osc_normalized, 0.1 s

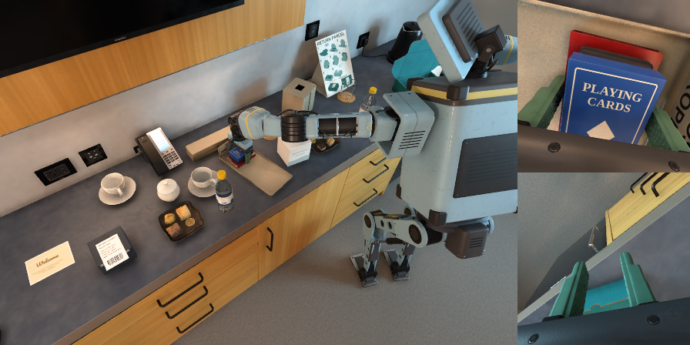R 444 -252 179, -1 0 -100, 0 100 0, 36. L 343 751 16, 0 1 -100, 81 59 0, 79. Base. Camera -656 841 1082, 64 -11 -76, -17 -99 0

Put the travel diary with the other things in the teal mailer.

[0.000, 0.000, 0.000, 0.000, 0.000, 0.000, 0.35, 0.003, -0.001, 0.015, 0.000, 0.000, 0.000, -0.24, 0.000, 0.000, 0.000]
